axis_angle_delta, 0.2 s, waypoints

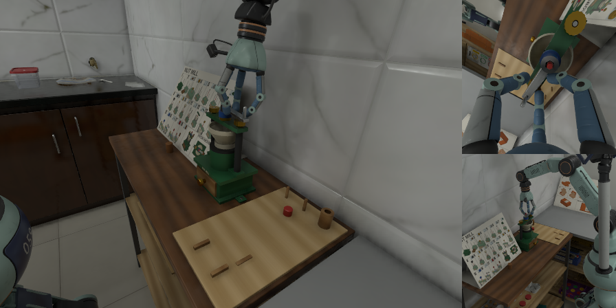R 516 -43 237, -16 2 -99, 99 -1 -16, 32, tips 0 -26 147, 20 12 146, -20 12 146. Base. Camera 196 -485 394, 51 73 -45, 83 -55 4

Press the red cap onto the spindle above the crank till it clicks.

position: 0.0 0.0 0.0; gripper: 3.3; thumb: 0.0 0.1 0.0; index: 0.2 0.0 0.0; middle: -0.1 0.0 0.0
